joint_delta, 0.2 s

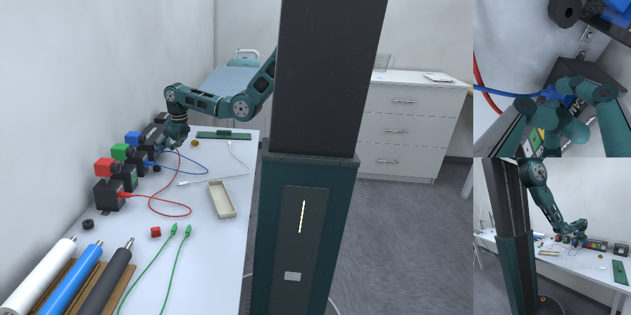R joints -73 27 71 -1 -104 -9, 222 499 49, 8 55 -83, 11 83 55, 24, tips 0 29 106, 12 7 151, -16 9 153. Torso joints 730. Base. Camera -884 119 596, 89 7 -45, 10 -99 4

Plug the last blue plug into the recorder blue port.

R499502492505519502485t500500500i482490489m519489490 B500500500
